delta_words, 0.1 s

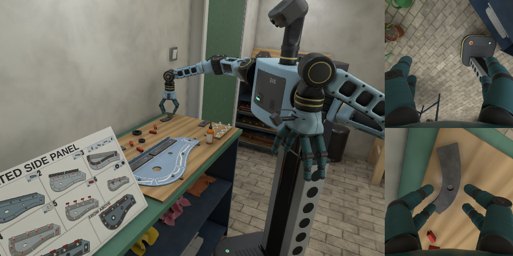R -117 562 1606, -1 100 0, 100 1 -5, 47, tips 19 -31 131, 19 31 131, -19 32 131, -19 -31 131. L 269 320 593, 0 100 0, -29 0 96, 112, tips 19 66 131, 19 -66 131, -19 -66 131, -19 66 131. Base. Camera 1444, 2 38 92, 100 -5 0

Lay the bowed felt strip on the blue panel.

R right 3 down 4 away 18 cw 5 tipright 1 open 1i500500500m500500500r500500500 L right 0 B500500500
